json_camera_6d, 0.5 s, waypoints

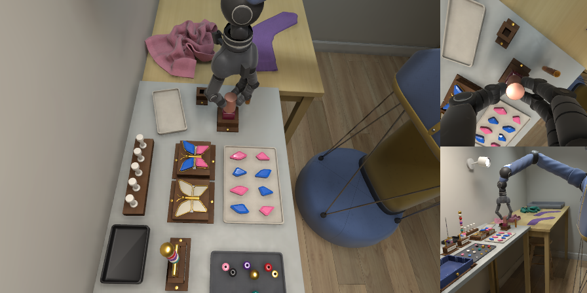R 26 -128 689, -5 48 87, 87 -41 28, 23, tips 0 -23 176, 15 23 178, -15 22 177. Camera 637, 6 -49 -87
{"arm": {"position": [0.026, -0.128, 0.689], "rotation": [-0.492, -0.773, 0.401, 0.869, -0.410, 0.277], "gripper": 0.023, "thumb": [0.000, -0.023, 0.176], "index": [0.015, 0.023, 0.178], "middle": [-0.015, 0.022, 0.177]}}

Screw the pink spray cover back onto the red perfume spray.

{"arm": {"position": [0.026, -0.130, 0.692], "rotation": [0.450, -0.765, 0.460, 0.891, 0.414, -0.184], "gripper": 0.008, "thumb": [0.000, 0.003, 0.164], "index": [0.015, 0.003, 0.170], "middle": [-0.015, 0.002, 0.170]}}
